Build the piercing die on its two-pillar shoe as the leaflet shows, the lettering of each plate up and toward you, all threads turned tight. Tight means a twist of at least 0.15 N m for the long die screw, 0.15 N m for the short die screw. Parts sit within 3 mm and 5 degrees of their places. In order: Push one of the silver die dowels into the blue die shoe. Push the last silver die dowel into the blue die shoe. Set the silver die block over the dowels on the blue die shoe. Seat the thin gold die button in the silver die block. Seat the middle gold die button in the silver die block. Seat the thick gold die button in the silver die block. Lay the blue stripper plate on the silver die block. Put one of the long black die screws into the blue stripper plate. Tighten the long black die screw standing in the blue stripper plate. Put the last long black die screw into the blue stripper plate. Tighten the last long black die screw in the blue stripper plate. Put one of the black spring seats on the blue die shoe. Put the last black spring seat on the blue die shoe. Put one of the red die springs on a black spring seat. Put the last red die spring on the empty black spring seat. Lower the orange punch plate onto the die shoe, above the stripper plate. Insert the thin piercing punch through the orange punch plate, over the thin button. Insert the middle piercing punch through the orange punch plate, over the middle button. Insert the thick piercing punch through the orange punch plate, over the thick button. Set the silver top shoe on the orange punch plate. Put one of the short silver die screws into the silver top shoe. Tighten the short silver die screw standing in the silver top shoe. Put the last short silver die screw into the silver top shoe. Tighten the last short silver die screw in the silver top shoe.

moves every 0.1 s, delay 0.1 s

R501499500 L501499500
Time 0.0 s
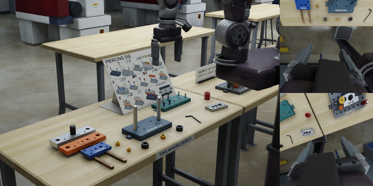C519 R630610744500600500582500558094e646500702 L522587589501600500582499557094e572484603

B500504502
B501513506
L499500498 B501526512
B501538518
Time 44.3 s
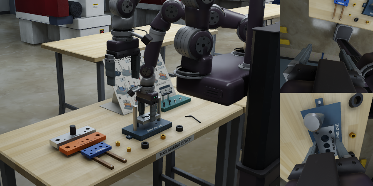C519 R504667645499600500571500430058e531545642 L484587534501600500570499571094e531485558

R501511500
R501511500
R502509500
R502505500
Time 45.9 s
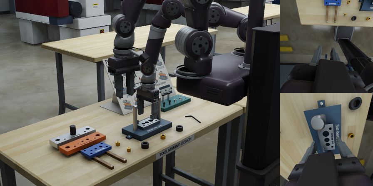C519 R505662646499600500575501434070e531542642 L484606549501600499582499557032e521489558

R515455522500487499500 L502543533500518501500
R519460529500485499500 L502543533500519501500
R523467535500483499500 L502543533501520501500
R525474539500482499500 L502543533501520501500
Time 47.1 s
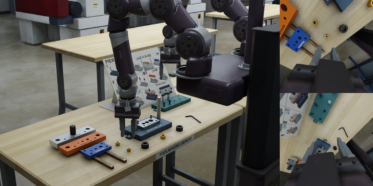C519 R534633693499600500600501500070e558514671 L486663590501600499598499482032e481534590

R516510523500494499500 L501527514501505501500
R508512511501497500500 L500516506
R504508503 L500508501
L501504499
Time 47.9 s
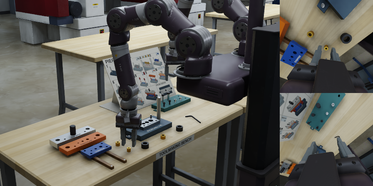C519 R540638701500600500600500507070e562518679 L486675595500600500597500476032e481548598

hold
hold
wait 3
R500499499 L502498499
hold
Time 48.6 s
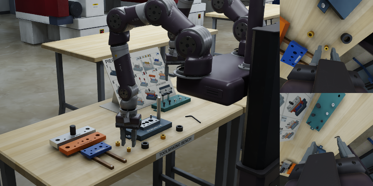C519 R540638701500600500600500507070e562518679 L486675595500600500597500476032e480548598

hold
hold
L501505499
L501511499
L501512499
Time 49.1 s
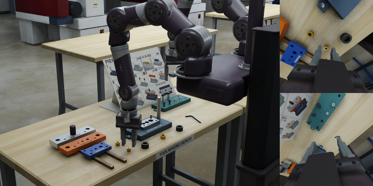C519 R540638701500600500600500507070e562518679 L486675595500600500597500476032e480548598

L501509499
L500504499
hold
L501499500
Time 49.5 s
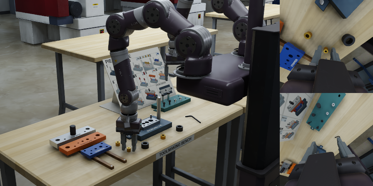C519 R540638701500600500600500507070e562518679 L486679595500600500597500476032e480553598

L501499500500501500468
hold
L501499499500500500500
hold
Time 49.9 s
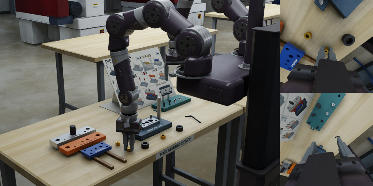C519 R540638701500600500600500507070e562518679 L486679595500600500597500475015e480553598

hold
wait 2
Re500501501 L500500500e504500498
Le506500498
L501496500
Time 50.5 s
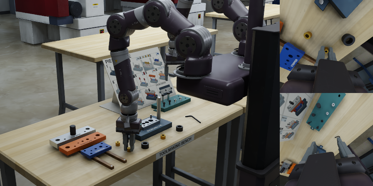C519 R540638701500600500600500507070e562518679 L486679595500600500597500475015e480553597

L502489500
L505483503500503500500
L513479510500508500500
L522478519500514500500
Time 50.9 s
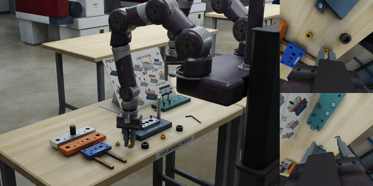C519 R539638701500600500600500507070e562518679 L486676595500600500596500474015e482548597

L529481529500521500500
L531485537500526499500
L527487541500530499500
L521489543501532499500
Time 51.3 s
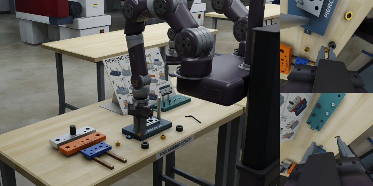C519 R540638701500600500600500507070e562518679 L499667609499600499582500443015e495541610

L514489546501533499500
Re500501501 L508491545500530500500e530495507
L501493538499523502500
L497495530498517505500
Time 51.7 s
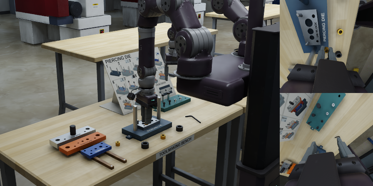C519 R540638702500600500600500507070e562518679 L504663628500600499549500413015e509537618

L496498528498515506500
L494504527498512507500
L493510522498509508500
L495511512499505505500
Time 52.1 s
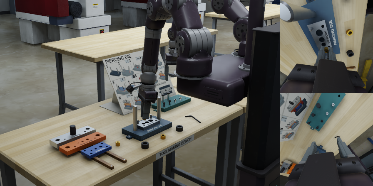C519 R540638701500600500600500507070e562518679 L502664640490599496531499405015e517540620

L499509503500502502500
L500505500
L500503498
hold
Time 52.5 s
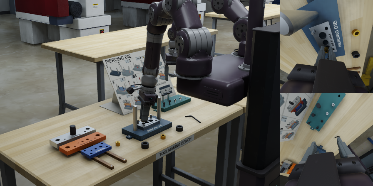C519 R540638701500600500600500507070e562518679 L501668642487599496527500404015e518545621

L501500499
hold
hold
hold
hold
